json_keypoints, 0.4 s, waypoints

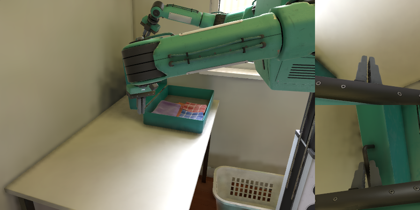R 686 -696 1239, 46 -41 -79, -83 13 -55, 10. L 568 -80 1013, 3 -4 -100, 81 59 0, 4. Base. Camera 338 829 1443, 16 -90 -40, -98 -17 1
{"right": {"points": [631.2, -646.7, 1333.5, 698.4, -698.1, 1247.1, 673.6, -694.2, 1230.7]}, "left": {"points": [564.5, -75.0, 1133.2, 577.6, -72.5, 1013.3, 558.3, -86.6, 1013.3]}, "base": [0.0, 0.0, 0.000]}

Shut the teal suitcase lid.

{"right": {"points": [592.5, -639.5, 1341.6, 657.9, -690.4, 1253.6, 634.0, -686.9, 1238.4]}, "left": {"points": [565.2, -74.0, 1133.0, 579.4, -71.0, 1013.1, 557.5, -86.9, 1013.2]}, "base": [-0.2, 0.2, 0.000]}
